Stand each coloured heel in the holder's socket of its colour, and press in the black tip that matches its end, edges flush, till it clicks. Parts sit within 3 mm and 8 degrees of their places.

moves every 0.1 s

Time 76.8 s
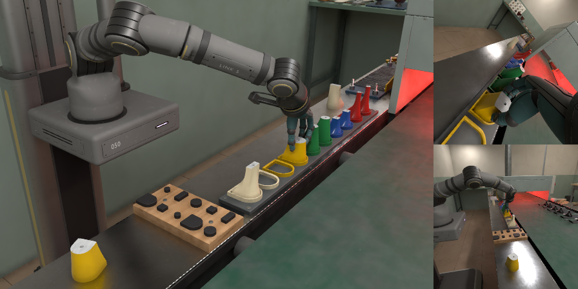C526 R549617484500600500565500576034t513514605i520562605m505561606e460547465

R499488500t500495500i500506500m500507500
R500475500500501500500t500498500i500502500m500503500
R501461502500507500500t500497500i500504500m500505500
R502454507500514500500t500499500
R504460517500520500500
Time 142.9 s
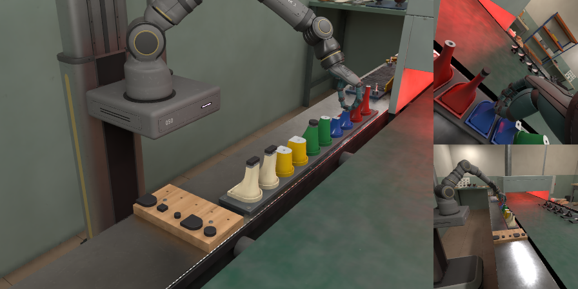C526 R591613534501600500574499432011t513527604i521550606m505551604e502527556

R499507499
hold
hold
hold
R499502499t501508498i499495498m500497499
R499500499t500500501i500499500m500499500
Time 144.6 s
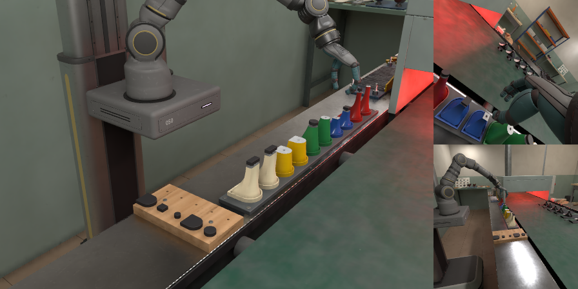C526 R582596522501600500567499426031t513518604i520561606m506561605e491517551

R453497439500510500500
R453499438500510500500
R452500438500509501500
R453500438500509501500
R452500438500510501500
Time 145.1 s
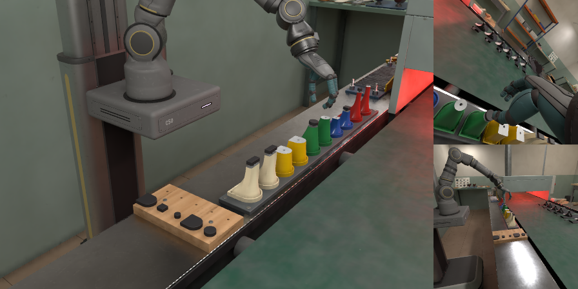C526 R561596494500600500555500417031t513518604i520562606m506562605e482512545

R453500439500510500500
R453500438500510500500
R453500438500510500500
R453501438500510500500
R453502439500510500500
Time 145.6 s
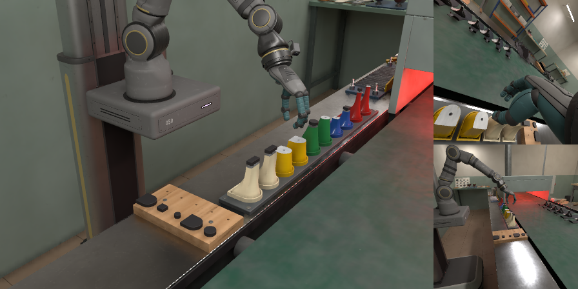C526 R540596466500600500542500409031t513518604i520562606m506562605e478511537

R453503439500510500500
R453505439500510500500
R453506438500509500500
R453509438500509500500
R453512439500510500500
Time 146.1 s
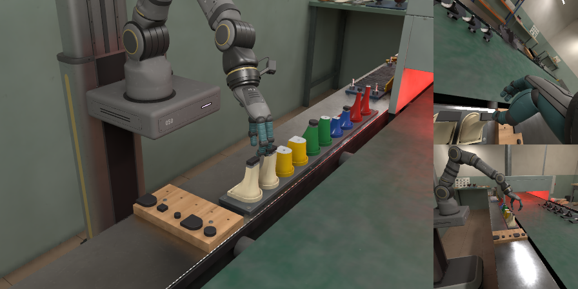C526 R519598438501600501528500404031t513518604i520562606m506562605e476515523

R454518441499510500500
R456523443499509501500
R462531450499508501500
R469536460500507500500
R480536474500505500500
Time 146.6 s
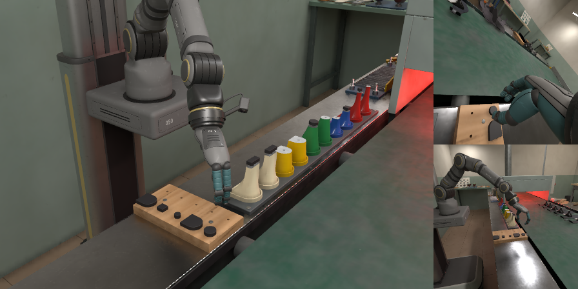C526 R500610414500600501514501401031t513518604i520562606m506562605e474527506

R489531485499504500500
R496519494499502500500
hold
R500501500
hold
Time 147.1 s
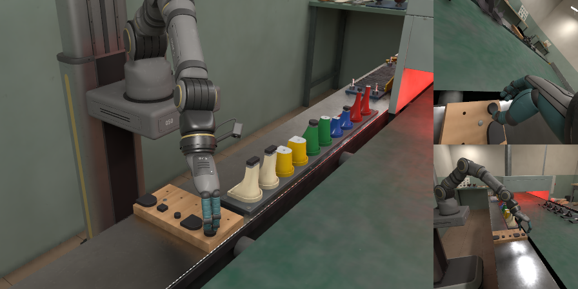C526 R497618410500600500511500401031t513518604i520562606m506562605e475532501

hold
hold
hold
R501500501
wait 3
R500504500
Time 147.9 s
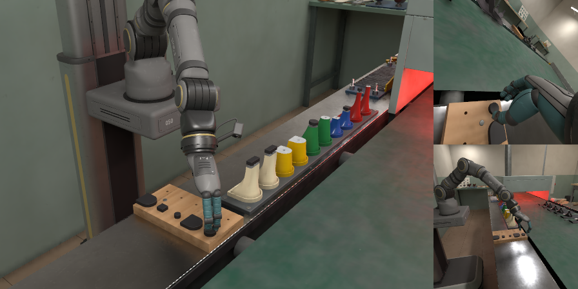C526 R498618410500600500511500401031t513518604i520562606m506562605e475532502

R500509500
R500513500
R500514500t500503500i500496500m500497500
R500510500t500505500i500494500m500495500
R500506500t500505500i500494500m500495500
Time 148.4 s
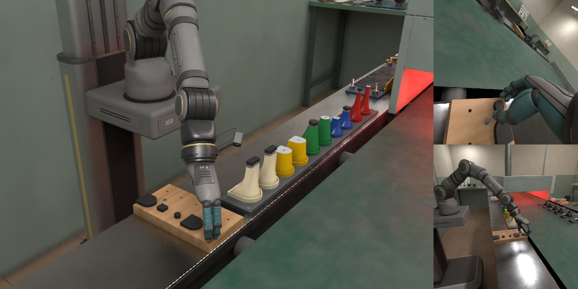C526 R498623410500600500511500401026t513520604i520558606m506559605e476535500

Rt500504500i500493500m500495500
R500502500t500504500i500493500m500495500
Rt500504500i500493499m500495500
Rt500501500i500497499m500499500
Rt500507498i499495498m500498498
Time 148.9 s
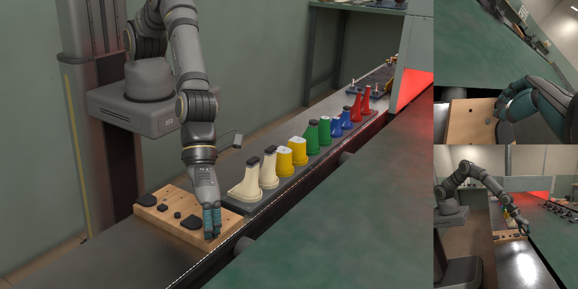C526 R498624410500600500511500401018t513522605i520552606m506554606e476535500

Rt501514496i499493498m499495498
Rt502518494i498491497m499493497
R499499500t502516495
R500488500t502516495i498490497m500492497
R501474502
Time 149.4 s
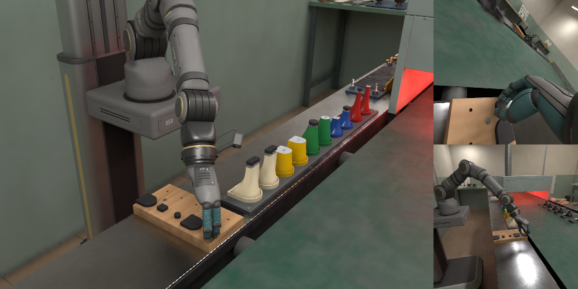C526 R498624410500600500511500401016t513524604i520552606m505553605e476534500

R507459509t501514496i499491497m500494498
R514452519
R524454532
R532461543m500493497
R539471551t502516495i498491497m500492497
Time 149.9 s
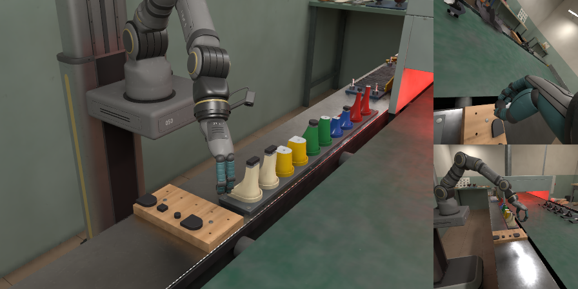C526 R505604420500600500511500401016t512524604i521551606m505553605e478522513

R541479555
R543486556
R543490557
R543493557
R543495558
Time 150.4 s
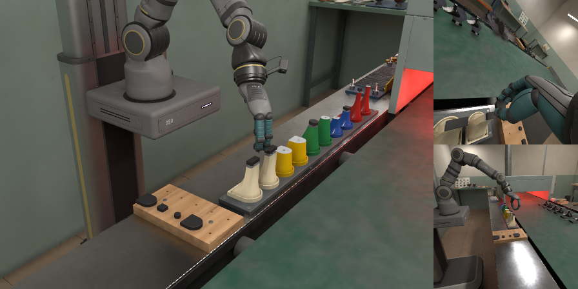C526 R524597446500600500511500401015t513524604i520551606m505553605e483515532

R544498558
R544500558
R544500557
R543500557
R543501557
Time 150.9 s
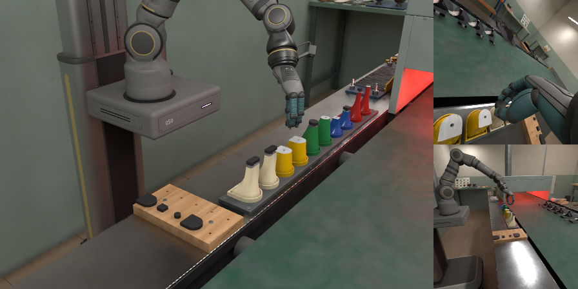C526 R541597470500600500511500401015t513524604i520551606m505553605e486514545

R543503557
R543504557e513508517
R543505557501500499500
R540507553
R535510547
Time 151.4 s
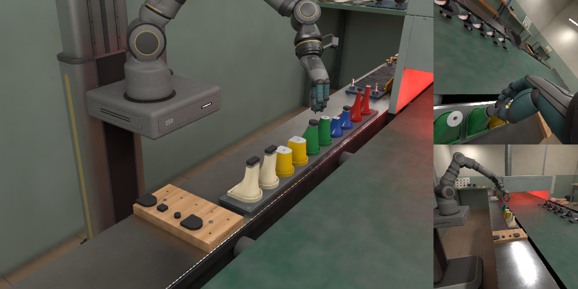C526 R563599498501600500511500401015t513524604i520551606m505553605e492518554

R527513535
R518515524
R509511512
hold
hold
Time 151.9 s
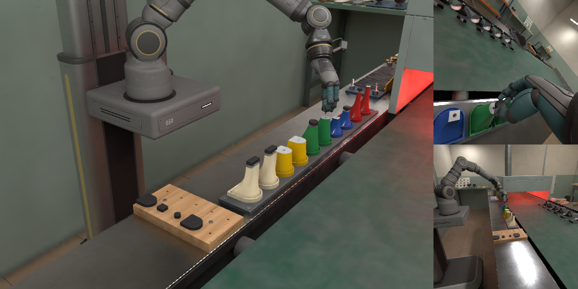C526 R570604509501600500510500401015t513524604i520551606m505553605e497523557

Rt503517495
hold
hold
hold
Rt502512497i498493498m500495498
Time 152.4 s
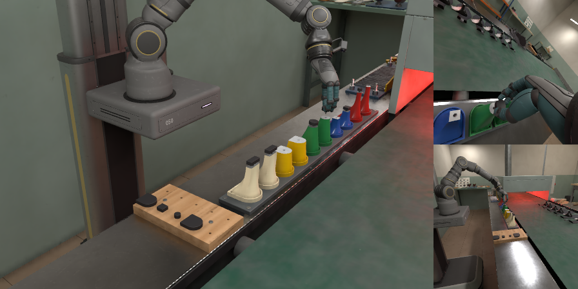C526 R570604509501600501511501401015t513524604i520551606m505553605e497523557

R499499498
Rt501512497
hold
hold
R500503499
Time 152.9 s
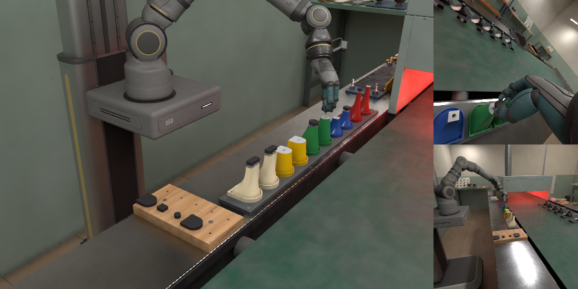C526 R570604509501600501511501401016t514523605i519552606m505553605e497522557

R500506499
R500509499
R499508499
R499508499
R500507500500500499500
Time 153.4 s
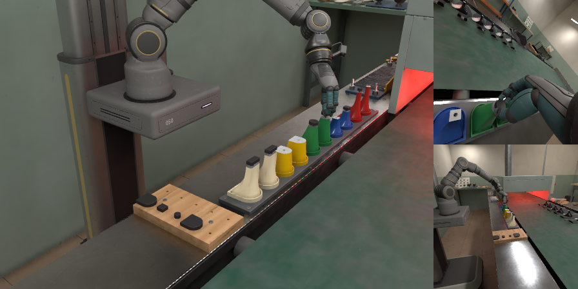C526 R570607509501600501511500401016t514523605i519552606m505553605e499524558

R500508500t500513496
R499508499t500515495i499491497
R499507499t501517495m500494498
Rt501517495i499490497
hold
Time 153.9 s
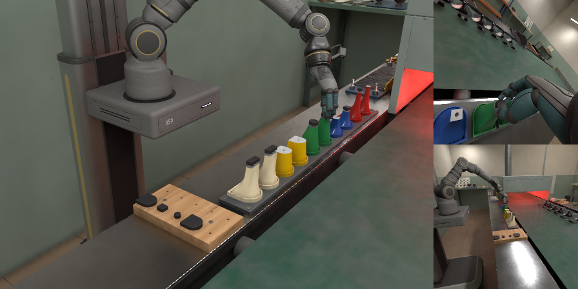C526 R570608509502600500511500401015t513524604i520551606m505553605e499524558

hold
R499502499t501508498i499495499m500497499
R499500499t501500500i499500500m500499500
Rt500499500i500501500m500501500
Rt500499500i500502500m500502500
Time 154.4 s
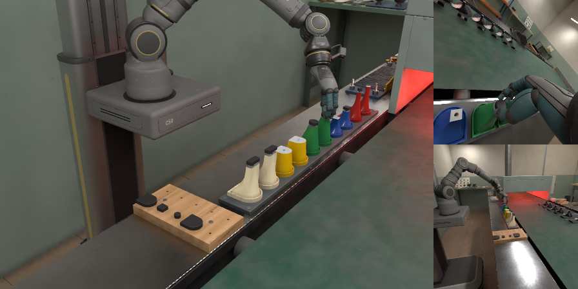C526 R570608509502600501511500401018t513522604i520552606m505553605e499524558

Rt500499500i500502500m500503500
R500498500t500498500i500503500m500503500
R500487500t500494500i500508499m500505500
R497476497t500498500i500504499m500502500
R485474483500504500500t500494500i500507499m500506500
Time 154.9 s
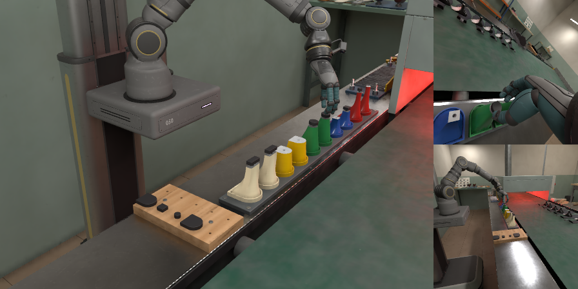C526 R570604509502600501511500401028t513518604i520559605m506559605e497523557

R471481467500508500500t500493500i500508500m500508500
R460489453500511501500t500494500
R454494448500512501500
R452497446500513501500m500502500
R452498446500513500500
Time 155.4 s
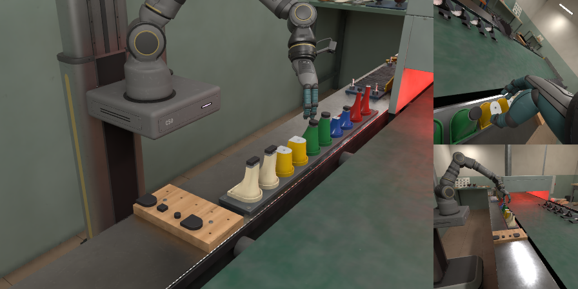C526 R554599490501600500495500400042t513512604i520566605m506567605e491517552

R452499446500513500500
R452499446500513501500
R452499446500513501500
R452499446500513501500
R452500446500513500500
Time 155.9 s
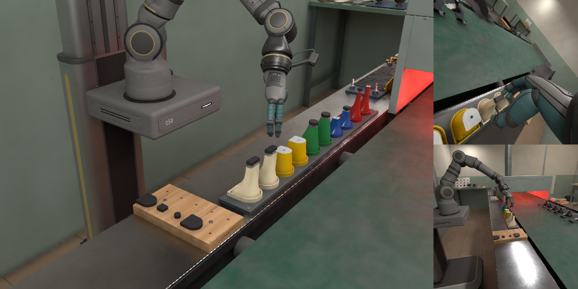C526 R533599465501600500475501403043t513511604i520567605m506567605e489516543

R452501446500513500500
R453503446500513500500
R453505446500513501500
R453507446500513501500
R453510447499512500500
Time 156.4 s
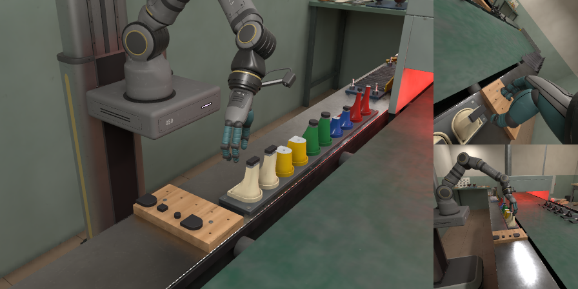C526 R509601438500600501454501411043t513511604i520567605m506567605e491521530

R453515448499512500500
R455520450499512500500
R461527456500511501500
R469533465499509500500
R479533477499507500500
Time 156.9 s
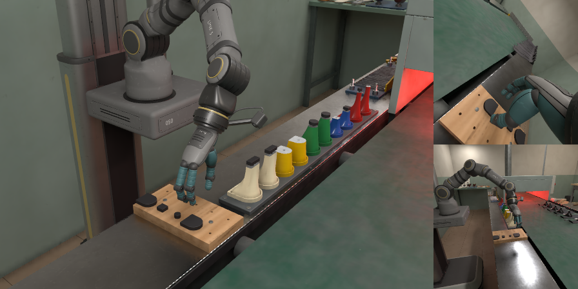C526 R492612418500600501440500420043t513511604i520567605m506567605e491533513

R489529487499505500500
R496518495
hold
hold
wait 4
R500500501
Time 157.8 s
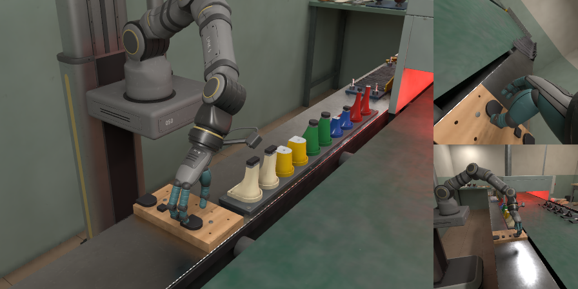C526 R490618416500600500437500422043t513511604i520567605m506567605e492538508

hold
hold
hold
R500504500
R500509500
R500513500
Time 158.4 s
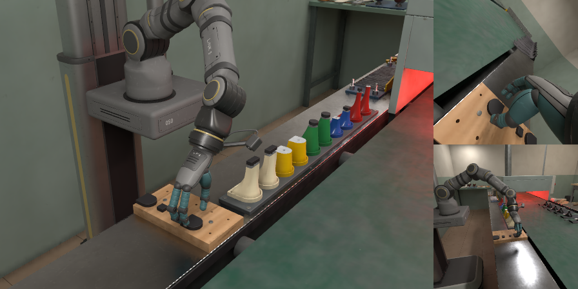C526 R490620416500600500437500422043t513511604i520567605m506567605e493539508

R500514500t500503500i500497500m500497500
R500510499t500506500i500495500m500495500
R500506499i500495500
Rt500505500i500495500m500495500
R500501500t500504500i500495500m500495500
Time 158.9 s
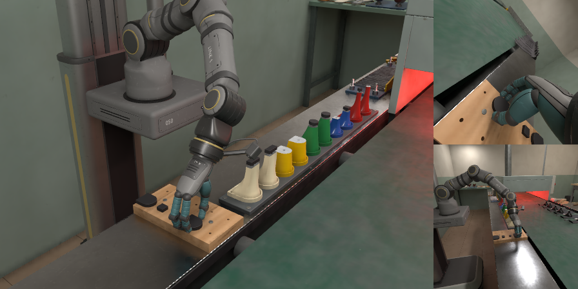C526 R490624416500600500437500422032t513517605i520560605m506561605e493541507

Rt500504500i500495500m500495500
R499501500t500501500i499499500m500499500
Rt500507499i499498499m500498499
Rt501513497i499495498m500495498
R500501500t501518495i499492498m499493497
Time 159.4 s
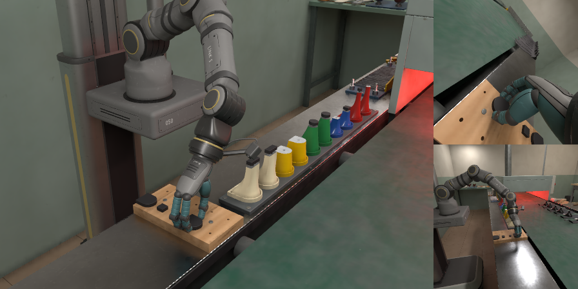C526 R490624416500600500437500422029t513518604i520559605m506560605e493541507

R500499500t501517496
R500488500i499492499m500492498
R501475501
R505459506t500511498i499494499m500494499
R512451514
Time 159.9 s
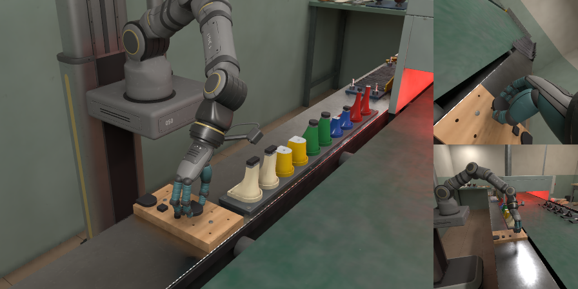C526 R490616417500600500437500422028t513518604i520559606m506560605e492537509

R523451526501499500500
R532458536t500512497
R540469544t500514497i499493498m500493498
R544478548t500516496i499492498
R546487551500499500500m500492497
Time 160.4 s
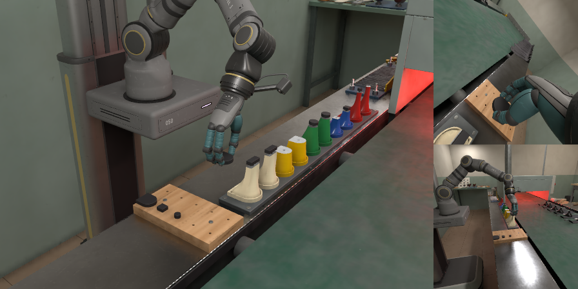C526 R507598435500600500438500422028t512518604i520558605m505560605e493525525

R547492551t501516496
R547496552
R547498551501499500500
R546501552t501514497i500493498m500493498
R546503552t501512498i500494499m500494499
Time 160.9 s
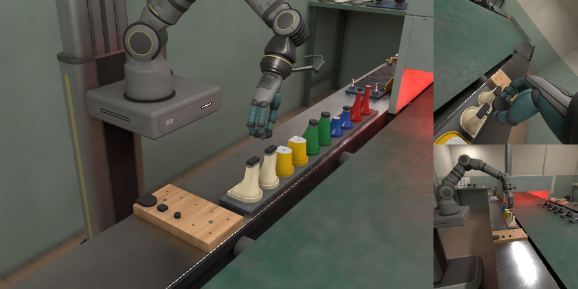C526 R528597459500600500439500421028t512518604i520558605m505560605e496522539

R546506552t501511498i499495499
R546509550501499500500i499495499
R542513546
R536517540
R526520529
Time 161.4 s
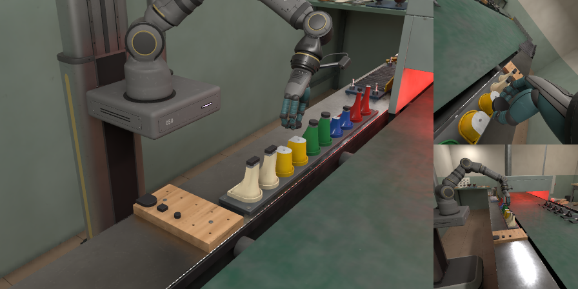C526 R545602479500600501440500420028t512518604i520558605m505560606e502526547

R516521518
R507515507
hold
hold
hold
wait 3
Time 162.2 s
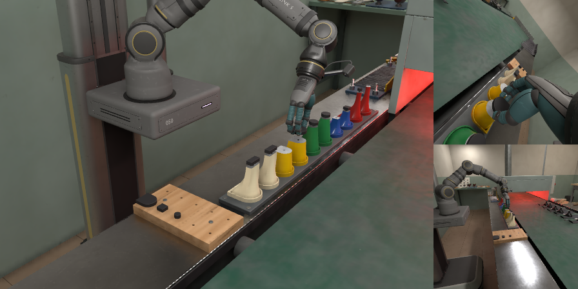C526 R549607484500600501440501420028t512518604i520558605m505560606e504529549

R499500499
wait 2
R500503499501499500500
R500506499501498501500
R500508499
R500508499
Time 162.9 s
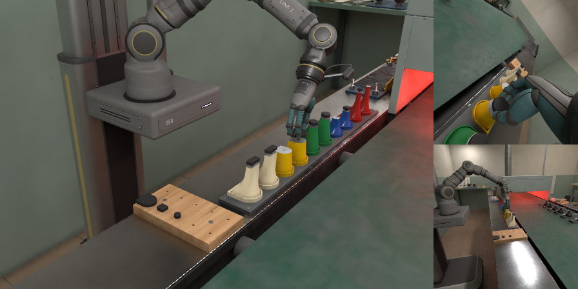C526 R549609484499600502441501419028t512518604i520558605m505560606e505530548

R500508499t502512498m500494498
R499508499
R499508500
R499509500t501514497i499494499m499493498
Rt501516496i499493498
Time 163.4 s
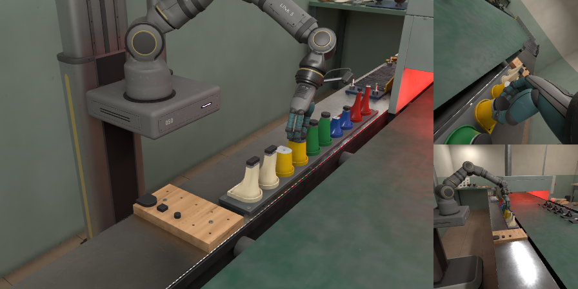C526 R549612484499600502441501419028t514518604i520558605m505559605e506531548

R500506499t501517496m500493498
hold
hold
hold
R499501500t500508498i500496499m500496499
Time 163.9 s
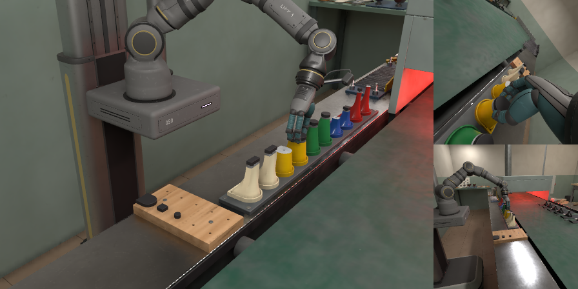C526 R549612484499600502441501419028t514518604i520558605m505559605e506532548

R499499500t500499500i500499500m500499500
Ri500501500m500501500
Rt500499500i500502500m500502500
Rt500499500i500503500m500502500
R500498499t500498500i500503500m500503500
R500486499t500496500i500505500m500504500
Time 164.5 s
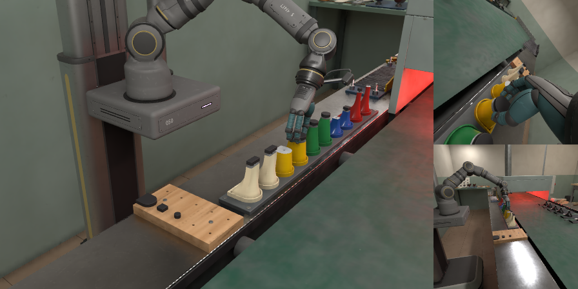C526 R549612484499600502441501419035t513515604i521562605m505563605e506531548

R496474497t499504500i499497500m500497500
R480473486t499504500i499498500m500498500
R461481472t500509499i499496500m500496500
R446489460500501500500t500504500i500497500m500497500
R439494456t500504500i500498500
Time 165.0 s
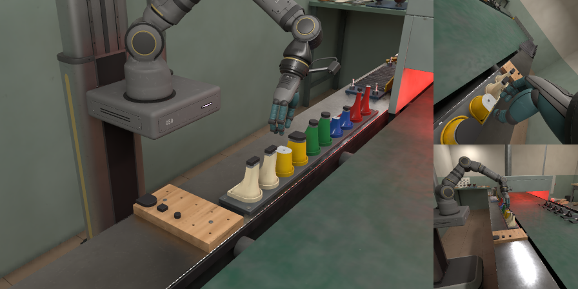C526 R538603476499600502441501419026t513521604i520559605m505560605e499524546

R437497455500502500500t500499500
R436498455t500504499i500498499m500498499
R436499455499501500500t500499500i501500500m500499500
R436500455499501500500
R437503455i500501501
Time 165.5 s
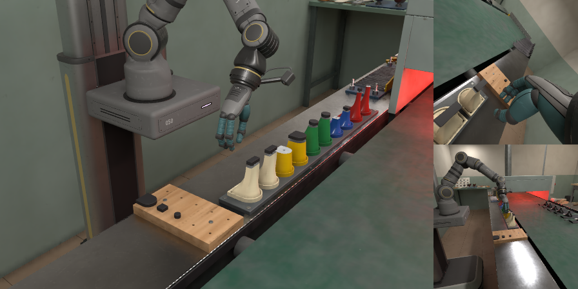C526 R510602455500600502440501420023t513522604i520558605m505558605e492519538

R437505455500502500500
R438509455
R439514456499501500500
R445522461499501500500
R454528467
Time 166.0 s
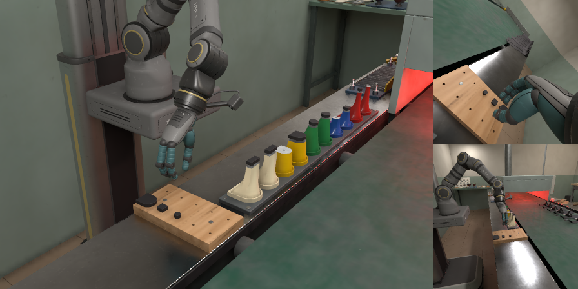C526 R480609433500600502438501422024t513521604i520558606m505558605e488521524

R470531478
R483529487
R493519495
R498509498
R500502500
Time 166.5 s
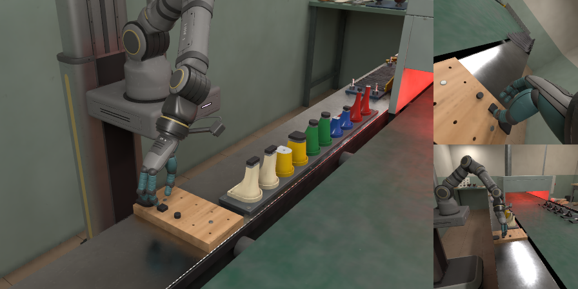C526 R474618429500600501437501422024t513521604i520558606m505558605e488527515

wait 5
R501500500
hold
hold
hold
R500504500
R500509500
R500513500
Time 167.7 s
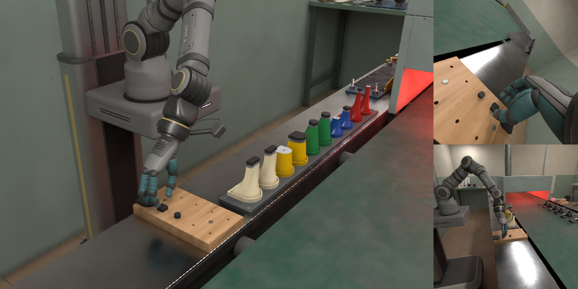C526 R474620429500600501438501422024t513521604i520558606m505558605e489528515

R499514500t500502500i500496500m500498500
R499510500t500504500i500494500m500495500
R500506500t500504500i500494499
Rt500504500i500494499m500495500
Rt500503500i500495500m500495500
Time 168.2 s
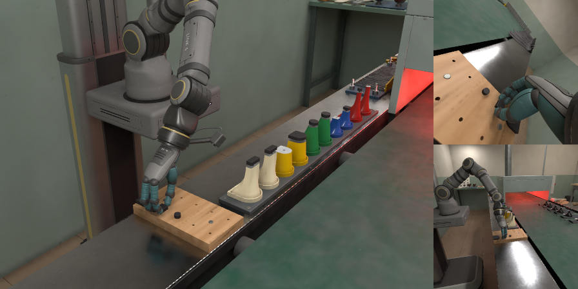C526 R474624429500600501437501422016t513524604i520552605m505553605e490530514

R500501500t500499500i500498500m500495500
Rt500502500m500499500
R500501500t501509497i499497498m500498498
R500501500500501500500t501516495i499495498m499495497
Rt501517495i499494498m499494497
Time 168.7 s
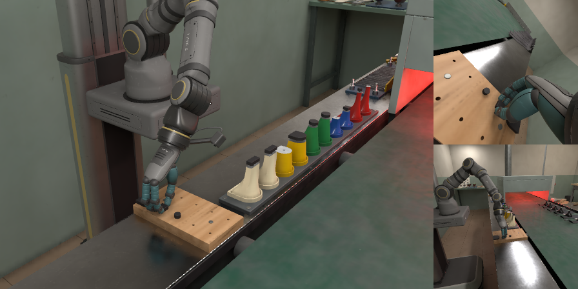C526 R474624429500600501437501422012t513526604i520550605m505551605e490530514

Rt501515495i499493498m500493497
R500499500m500493497
R500490500
R501478501
R504464503
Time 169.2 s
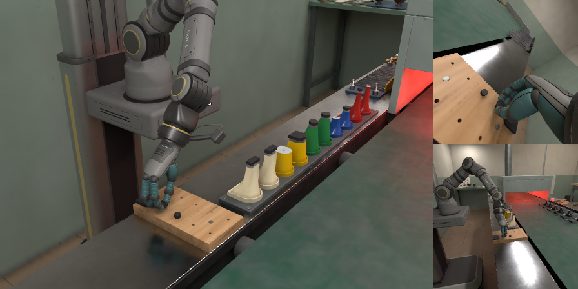C526 R474621429500600501437501423011t513527604i520550605m505551605e490529515

R509456507
R519454514
R528458521e492478529
R536466527500500500500
R540473530
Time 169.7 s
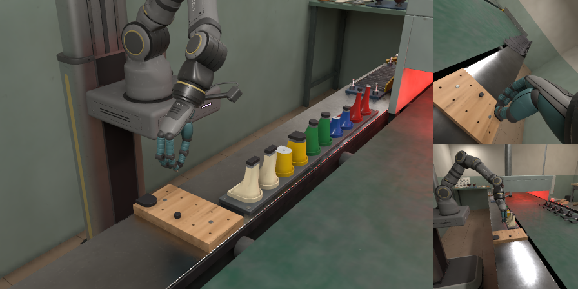C526 R483602436500600500437500422011t513527604i520550605m505551605e486519527

R544480533
R546485535500500500500
R546490535
R546493535
R544495533
